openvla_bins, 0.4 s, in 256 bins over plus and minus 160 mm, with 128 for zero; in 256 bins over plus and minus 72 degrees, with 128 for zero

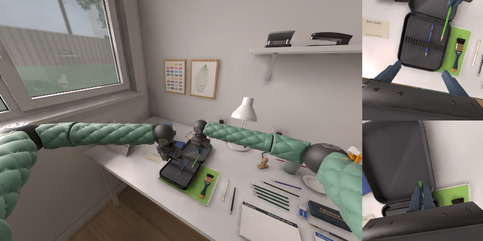R 129 214 850, 7 84 53, 86 22 -46, 7. L -42 216 660, 14 76 63, 86 22 -46, 104. Base. Camera 639, 0 -90 -43

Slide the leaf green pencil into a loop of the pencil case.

128 130 129 128 128 128 0 128 128 128 128 128 128 240 128 128 128
